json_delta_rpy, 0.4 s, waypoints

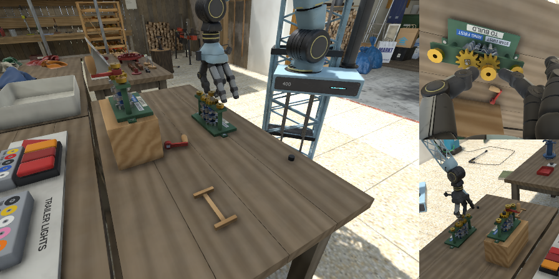R 406 -327 163, 0 0 -100, 51 86 0, 35, tips 0 -31 175, 30 104 172, 0 27 178, -30 105 171. Base. Camera 1179 -36 436, -79 -31 -52, -36 93 -2

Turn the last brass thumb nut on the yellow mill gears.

{"arm": {"position": {"x": -0.7, "y": 0.0, "z": -0.1}, "rotation": {"roll": 0.0, "pitch": 0.0, "yaw": 40.2}, "grip": 0.24, "thumb": {"thumb_x": 0.0, "thumb_y": 0.0, "thumb_z": -0.1}, "index": {"index_x": 0.0, "index_y": 19.6, "index_z": -14.5}, "middle": {"middle_x": 0.0, "middle_y": 0.6, "middle_z": -0.1}, "ring": {"ring_x": 0.0, "ring_y": 18.8, "ring_z": -14.2}}}
